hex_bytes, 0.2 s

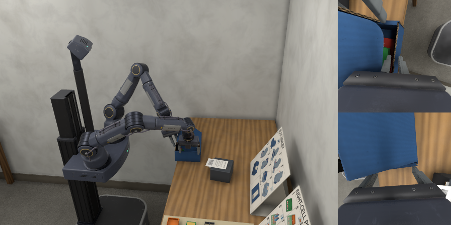R 63 1045 1526, 3 96 26, 98 2 -18, 99. L -13 1060 1639, 31 93 -18, -94 33 8, 20. Base. Camera 1127, -3 45 89, 100 6 0

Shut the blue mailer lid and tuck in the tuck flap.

83F7F46AF81E80E7AE1757FB7F681381C8127FCD16800800800
